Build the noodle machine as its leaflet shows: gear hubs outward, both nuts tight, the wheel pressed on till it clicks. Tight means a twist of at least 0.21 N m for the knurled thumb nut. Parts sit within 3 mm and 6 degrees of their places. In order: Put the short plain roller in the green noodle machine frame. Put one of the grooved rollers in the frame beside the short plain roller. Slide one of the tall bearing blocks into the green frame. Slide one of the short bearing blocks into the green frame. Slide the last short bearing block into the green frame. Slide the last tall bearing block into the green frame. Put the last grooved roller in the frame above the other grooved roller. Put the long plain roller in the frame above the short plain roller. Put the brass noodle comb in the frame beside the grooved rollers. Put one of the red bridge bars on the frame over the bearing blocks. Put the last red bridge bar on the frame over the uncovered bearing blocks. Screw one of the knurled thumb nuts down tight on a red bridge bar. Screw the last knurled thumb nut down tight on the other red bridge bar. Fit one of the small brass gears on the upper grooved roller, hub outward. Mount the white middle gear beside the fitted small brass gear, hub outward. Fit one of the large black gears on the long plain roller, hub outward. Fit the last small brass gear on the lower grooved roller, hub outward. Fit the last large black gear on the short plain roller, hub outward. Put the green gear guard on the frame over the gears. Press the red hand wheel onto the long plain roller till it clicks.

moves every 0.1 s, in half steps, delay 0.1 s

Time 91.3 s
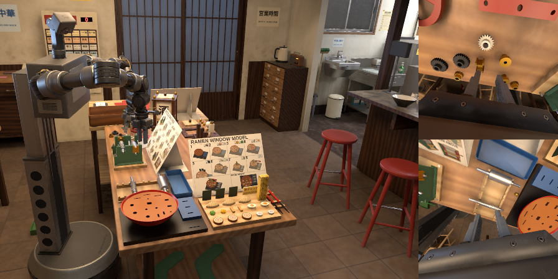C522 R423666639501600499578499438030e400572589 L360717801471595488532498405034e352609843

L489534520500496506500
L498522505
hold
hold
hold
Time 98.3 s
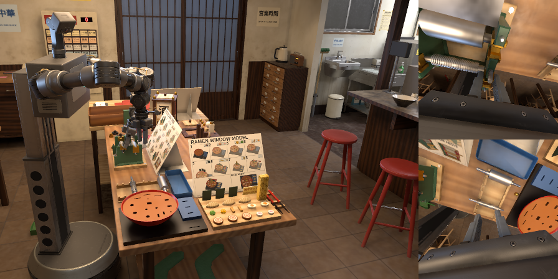C522 R423666639501600499578499438030e400572589 L385701699467594490531500405022e407612763

L503510501
L502512504
L503510503
L503506501
L503502501
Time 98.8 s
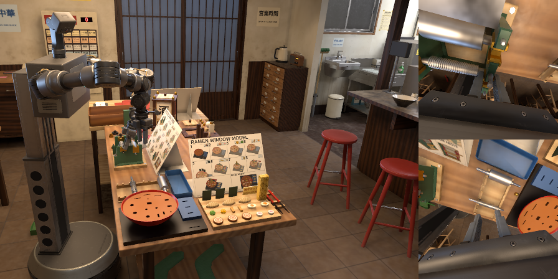C522 R423666639501600499578499438030e400572589 L385703699467594490531500405022e407613763

L501500502
L503500501
hold
hold
hold
hold
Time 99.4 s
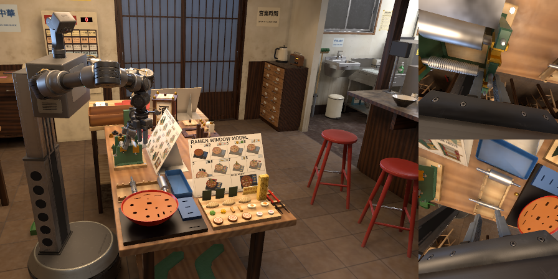C522 R423666639501600499578499438030e400572589 L385703699468594490531500405022e407613763

L503500501500500500510
L503500501500500500507
hold
hold
hold
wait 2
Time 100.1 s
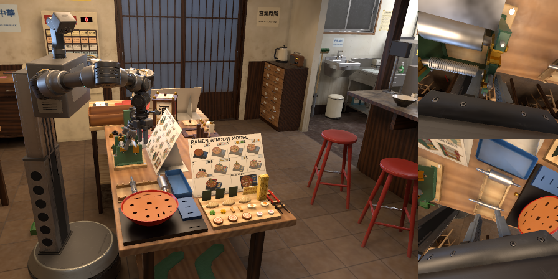C522 R424666639501600499578499438030e400572589 L385703700468594490531500405029e407613763

hold
L507478501
L516454506
L525434513501496497500
L527426523504488498515
L527424545509476496500
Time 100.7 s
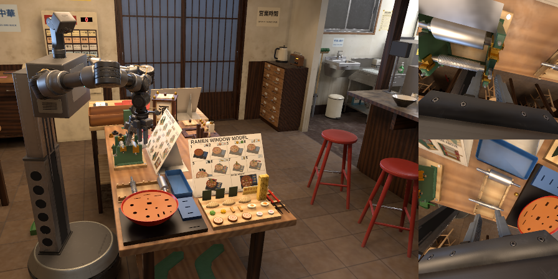C522 R424666639501600499578499438030e400572589 L389694701469594489532500405029e407608765

L527430569513462495500e493436568
L523446603516444491500e482426598
L518460631518432490500e469436623
L509478652518424490500e451464644
L507488657517420489500e438482643
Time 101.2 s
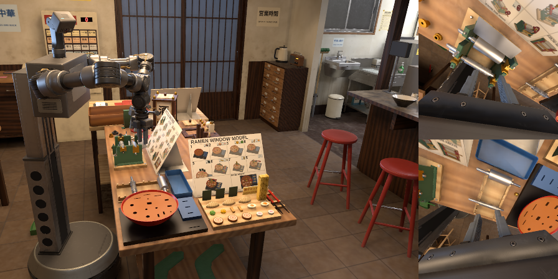C522 R424667639500600499578499438030e400572589 L394680723479597490568507427044e404593784

L506502656514418488500e425496644
L510506654512416488500e414496637
L516512654508414488500
L524518652507414486500
L534526650503414486500
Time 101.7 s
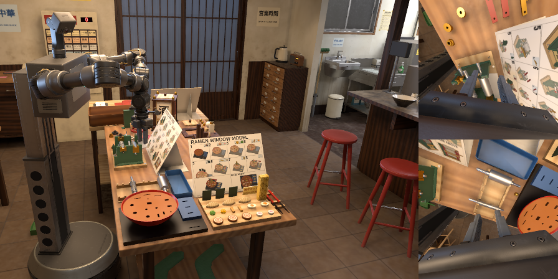C522 R424666639501600499578499438030e400572589 L397681761496599490599503489044e385591818

L546532648501414487500
L560538640496414486500
L572544632495416487500
L583554622492420486500
L594560611489424485500
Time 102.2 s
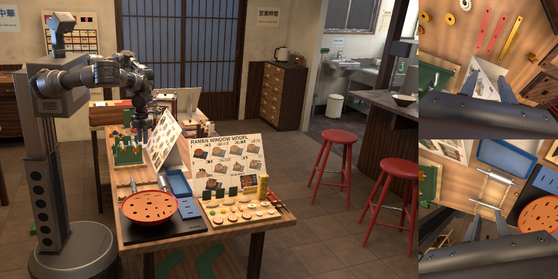C522 R423666639501600499578499438030e400572589 L410690795513599492582494557044e362597838

L603568598489428485500
L607572586488434486500
L605574569488442488500
L594570554488450488500e542546465
L577562535489460489500
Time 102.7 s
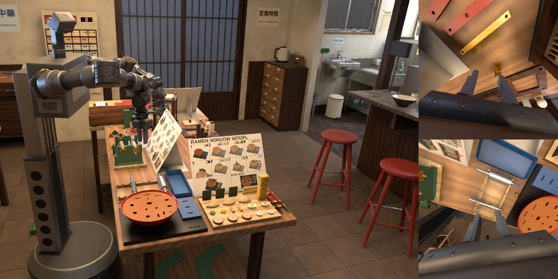C522 R424666639501600499578499438030e400572589 L434707817527596494538495592044e362608837

L559552521490468491500
L538542508493480494500
L520530500496488495500
L509516496498494496500
hold
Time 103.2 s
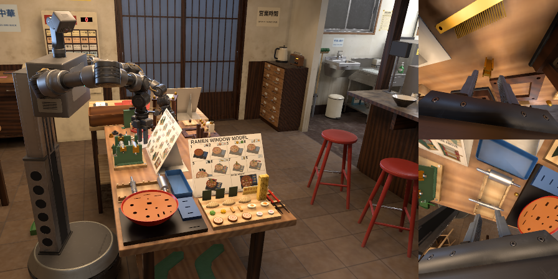C522 R424666639501600499578499438030e400572589 L444718822533594494518500598044e369617830

hold
hold
hold
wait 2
L497518499
L497534497500498500500
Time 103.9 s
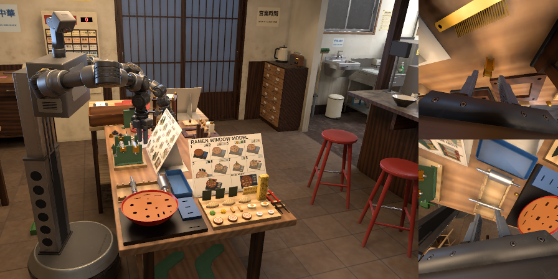C522 R424666639501600499578499438030e400572589 L444718821534594494517500598044e369617830

L497544497
L502536499
L500524500
hold
hold
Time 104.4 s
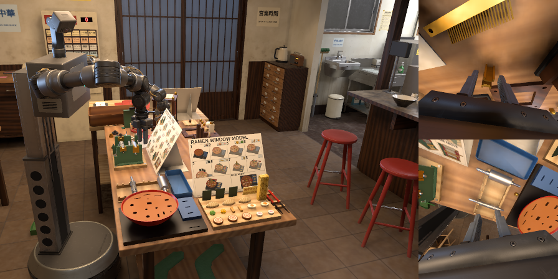C522 R424666639501600499578499438030e400571589 L444726821533594494517500599044e371623827

L497498499500498500460
L498500501500498500460
L500500500500500500460
L500500500500500500471
hold
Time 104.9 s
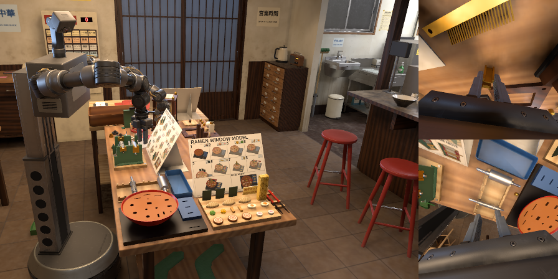C522 R424666639501600499578499438030e400571589 L444726821534594495516500599022e371623827

hold
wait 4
L500486500500502500500
L497472499500504500500
L488456498503514503500
L474452494509524505500
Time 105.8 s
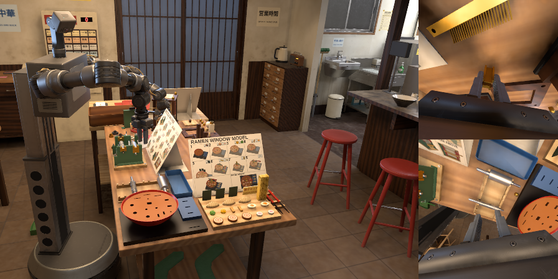C522 R424666639501600499578499438030e400572589 L443723821533594494518500598022e370621828

L449448487512540508500e476448531
L423450476515554509500e466446538
L400452462516570513500e461446538
L384452444516582517500e465448532
L384450429514588518500
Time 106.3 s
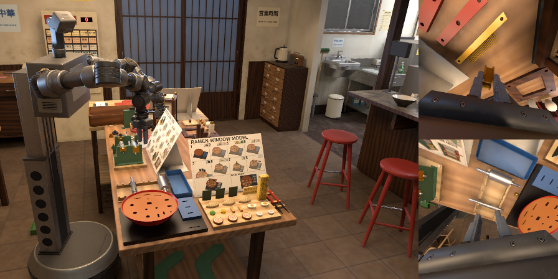C522 R424666639501600499578499438030e400572589 L424710814521597493562492578022e362608837

L388450417511592517500
L399448408509594516500
L409446401507594517500
L421444394502594516500
L432444388499594518500e562466461
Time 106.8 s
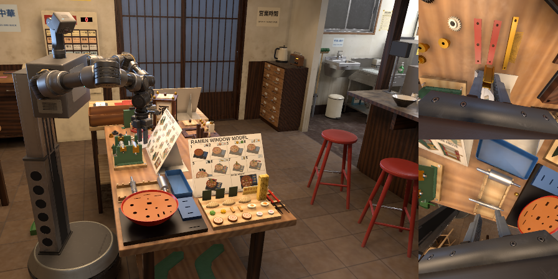C522 R423666639501600499578499438030e400572589 L402699794504600492598497519022e361601839

L444444380494594518500e578464448
L453444377492594516500e587464434
L465450374489594515500
L476454374485592515500
L486466382482586514500
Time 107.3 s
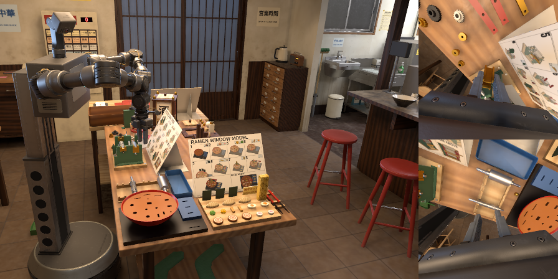C522 R424666639501600499578499438030e400572589 L391686766484598491583508445022e378594826

L495476394481578512500
L501494413480566510500
L503508434482554510500e542504435
L502520458487538505500e527512456
L502526478491526504500
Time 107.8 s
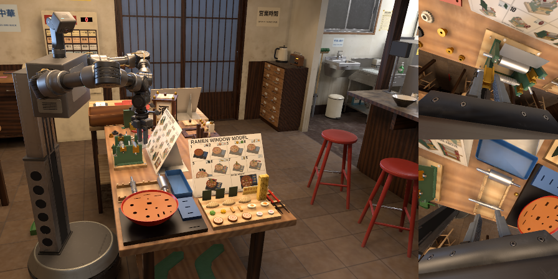C522 R424666639501600499578499438030e400572589 L390684745469595490539503408022e394593806

L501532491
L501530497
L500520500
hold
L500500500
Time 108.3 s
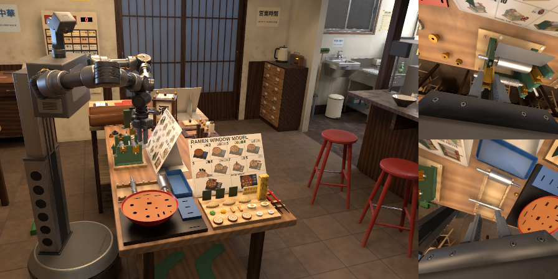C522 R424666639501600499578499438030e400572589 L390690743467594490531500405022e397597802

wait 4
L500502500500502500500
L498506501
L497510499499502498500
L497510499
L498510501
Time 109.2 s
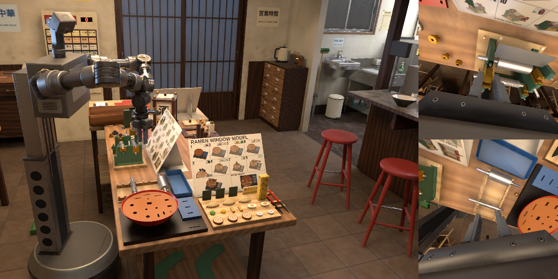C522 R424666639501600499578499438030e400572589 L390691743468594490531500405022e397598802

L500512500
L502512499
L502512499
L500512500
L500512500
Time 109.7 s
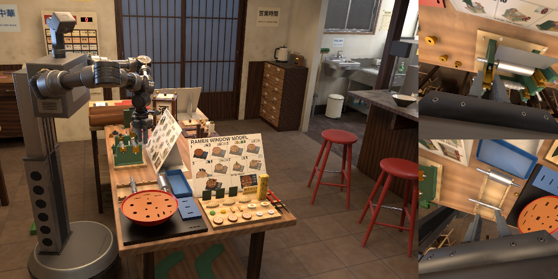C522 R424666639501600499578499438030e400572589 L390694743468594490530500405022e397600802

L501512502
L503510501
L502510499
L502512499
L502512499
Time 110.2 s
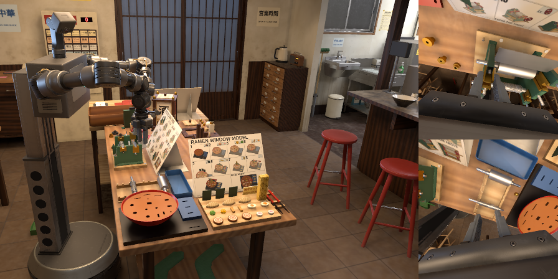C522 R423666639501600499578499438030e400572589 L390697743468594489530500405022e397603802

L500512500
L500512500
L500512500
L502510499
L502510499
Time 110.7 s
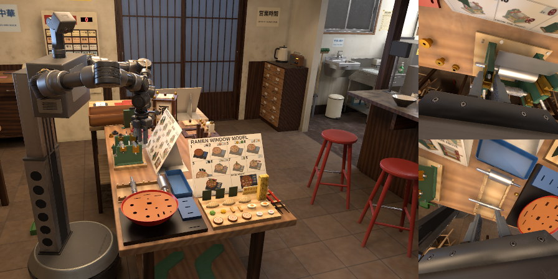C522 R424666639501600499578499438030e400572589 L390701743468594490530500405022e397605801

L502512499
L500512500
L501510502
hold
hold
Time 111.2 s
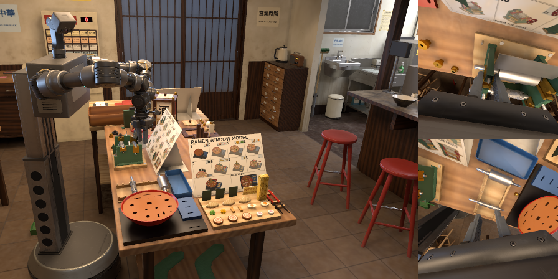C522 R424666639501600499578499438030e400572589 L390703743468594490530500405022e397607800

L500498500
hold
hold
hold
hold
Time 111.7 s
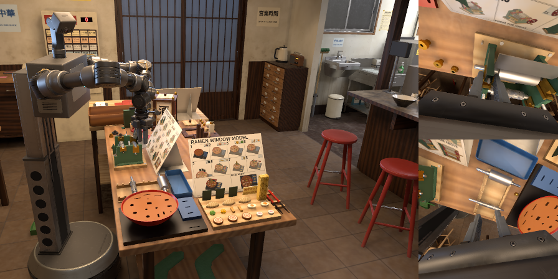C522 R424666639501600499578499438030e400572589 L390703743468594490530500405022e397607801

hold
L502500499500500500510
L502500499500500500508
hold
hold
L498500501
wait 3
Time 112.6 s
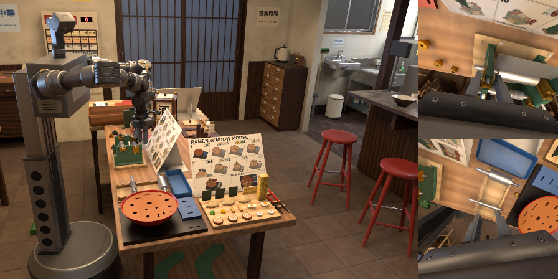C522 R424666639501600499578499438030e400572589 L390703743468594490530500405030e397607800

L505482502
L513460505
L523436508
L527422508
L530402514
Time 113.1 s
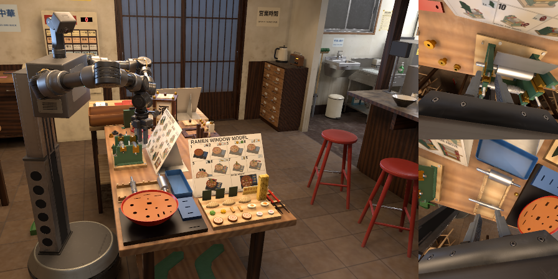C522 R424666639501600499578499438030e400572589 L393695744468594490530500405030e397602802

L531388517
L528388516e488410512
L525404513e488408503
L520428511e491424493
L516450506e493452494
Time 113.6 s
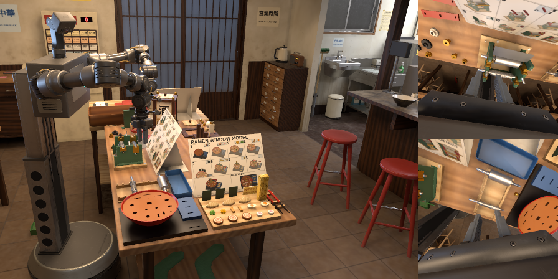C522 R424666639501600499578499438030e400572589 L400670747469594489531500405030e394583805

L508474503e498482494
hold
hold
hold
hold
